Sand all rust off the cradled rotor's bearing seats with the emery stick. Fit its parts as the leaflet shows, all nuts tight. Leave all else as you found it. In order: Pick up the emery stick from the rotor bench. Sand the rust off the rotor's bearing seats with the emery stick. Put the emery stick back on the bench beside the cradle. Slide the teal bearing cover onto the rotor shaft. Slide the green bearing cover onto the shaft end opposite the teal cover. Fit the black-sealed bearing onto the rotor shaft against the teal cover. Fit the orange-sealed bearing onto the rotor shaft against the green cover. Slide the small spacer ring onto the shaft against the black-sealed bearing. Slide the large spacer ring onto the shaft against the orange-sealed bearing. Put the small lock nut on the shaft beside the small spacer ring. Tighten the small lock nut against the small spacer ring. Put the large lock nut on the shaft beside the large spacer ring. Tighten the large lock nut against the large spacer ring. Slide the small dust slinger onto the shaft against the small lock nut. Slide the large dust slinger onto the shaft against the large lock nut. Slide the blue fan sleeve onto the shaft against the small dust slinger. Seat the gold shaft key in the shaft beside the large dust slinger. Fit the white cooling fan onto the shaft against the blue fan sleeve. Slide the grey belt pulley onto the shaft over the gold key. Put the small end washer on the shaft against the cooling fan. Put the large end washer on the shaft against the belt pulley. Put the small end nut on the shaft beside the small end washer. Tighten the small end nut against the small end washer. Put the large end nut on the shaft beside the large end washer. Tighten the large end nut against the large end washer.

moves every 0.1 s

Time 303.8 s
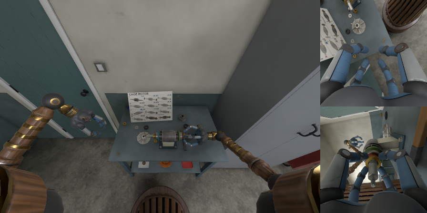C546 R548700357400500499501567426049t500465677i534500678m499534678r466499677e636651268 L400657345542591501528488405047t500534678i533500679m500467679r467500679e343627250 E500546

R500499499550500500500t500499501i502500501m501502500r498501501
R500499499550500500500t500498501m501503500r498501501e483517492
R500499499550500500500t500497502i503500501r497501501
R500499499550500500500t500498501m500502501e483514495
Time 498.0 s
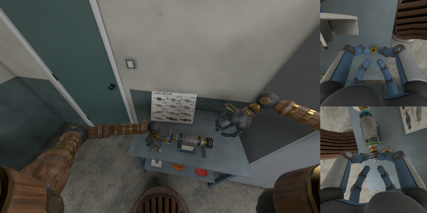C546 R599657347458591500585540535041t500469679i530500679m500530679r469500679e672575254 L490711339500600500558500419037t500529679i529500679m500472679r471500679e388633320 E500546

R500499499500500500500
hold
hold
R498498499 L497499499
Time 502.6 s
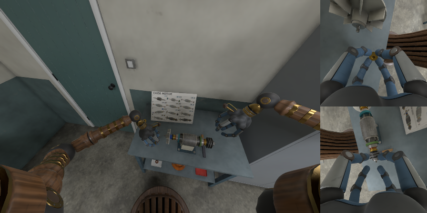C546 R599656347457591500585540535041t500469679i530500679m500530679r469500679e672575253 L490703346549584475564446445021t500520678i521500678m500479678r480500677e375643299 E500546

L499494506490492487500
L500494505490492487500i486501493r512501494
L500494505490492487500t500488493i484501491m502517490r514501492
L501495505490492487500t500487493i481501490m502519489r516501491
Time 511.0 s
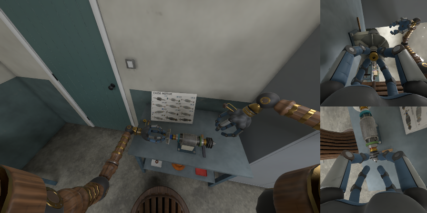C546 R599656347457591500585540535041t500469679i530500679m500530679r469500679e672575254 L505699358599500483511423563035t500527679i527500679m500472679r473500678e419678269 E500546

hold
L499499499497499500500
L499499499480499503500
L499500498463500506500t500498500i497500500m500503500r501500501e494498503
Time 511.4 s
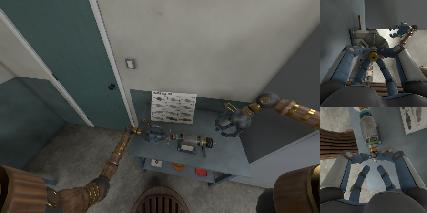C546 R599656347457591500585540535041t500469679i530500679m500530679r469500679e672575254 L505699358599500484512438577035t500527679i527500679m500472679r473500678e419678268 E500546

L499500499455500508500t500492500i492500500m500508500r507500501
L499499499455500508500t500489500i489500500m500512500r512500500e487496506
L499499499470500505500t500496498i493500497m500507497r507500497e485495506
L498500499489500502500t500491494i485500491m500516491r515500491
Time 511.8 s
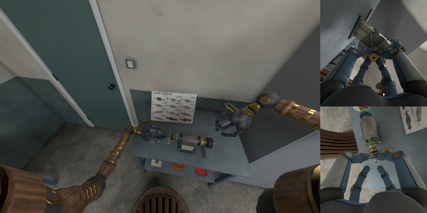C546 R599656347457591500585540535041t500469679i530500679m500530679r469500679e672575254 L505699358599500484516487598023t500521679i520501679m501479680r478500679e414677269 E500546

L499499499500500500500t500485490i477499485m499524484r522501485
L498499499505500499500t500483490i476499485m499526484r525501484
L498499499519500497500t500483490i475499484m499526483r526501484
L498499499536500494500
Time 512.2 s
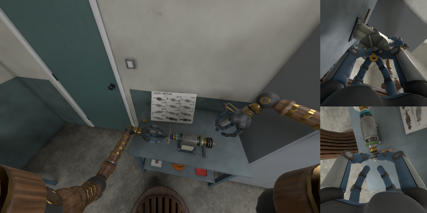C546 R599656347457590500585540535041t500469679i530500679m500530679r469500679e672575254 L505699358599501484515468594020t500520678i519501678m500480678r479500678e415677269 E500546

L498499499546500492500t500483490
L498499499548500491500
L498499499548500491500e509502501
L497499499548501492500
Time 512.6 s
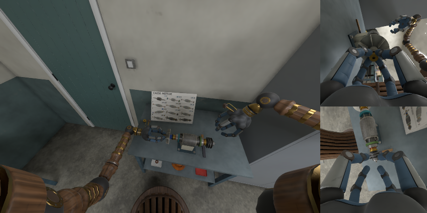C546 R599656347457591500585540535041t500469679i530500679m500530679r469500679e672575254 L505699358599500484508413549020t500520678i519501678m500480678r479500678e418678268 E500546

L497499499548500492500
L498499499548500491500
L498500499547500491500
L497500499547500492500
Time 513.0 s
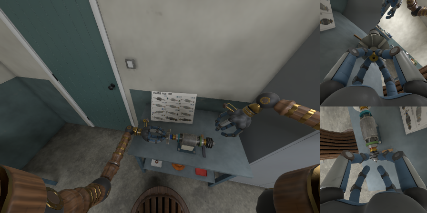C546 R599656347457591500585540535041t500469679i530500679m500530679r469500679e672575254 L506699358599500484498401489020t500520678i519501678m500480678r479500678e421679268 E500546

L497500499548500492500e498499503
L498500499548501492500
L497500499547501492500
L497500499547500492500
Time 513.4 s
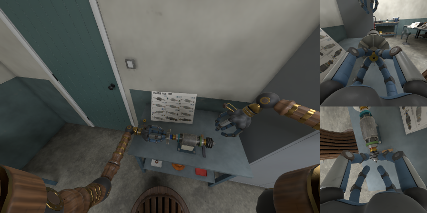C546 R599656347457591500585540535041t500469679i530500679m500530679r469500679e672575254 L506699358599500484487440421020t500520678i519501678m500480678r480500678e421679268 E500546

L498500499548500492500
L498500499548500492500e498500502
L498500499548500491500
L497500499547500491500
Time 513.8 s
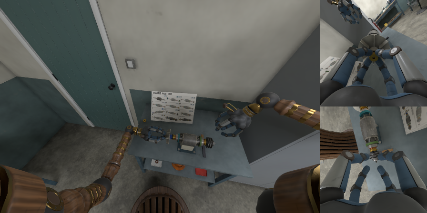C546 R599656347457591500585540535041t500469679i530500679m500530679r469500679e672575254 L506699358599500484484509402020t500520678i519501678m500480678r480500678e422679268 E500546

L498500499547500492500
L498500499548500492500
L497500500548500492500e498499503
L498500500547500492500
